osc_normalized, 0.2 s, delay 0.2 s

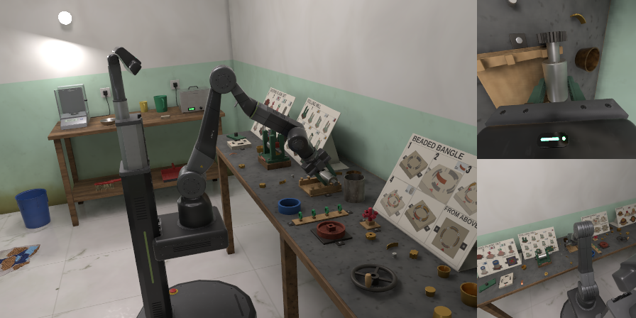R 605 -126 43, 58 2 -81, 81 4 58, 43. Base. Camera -61 -1618 688, 19 93 -32, 97 -22 -8

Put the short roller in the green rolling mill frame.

[-0.020, 0.052, 0.279, -0.010, -0.011, 0.001, 0.41, 0.000, 0.000, 0.000]
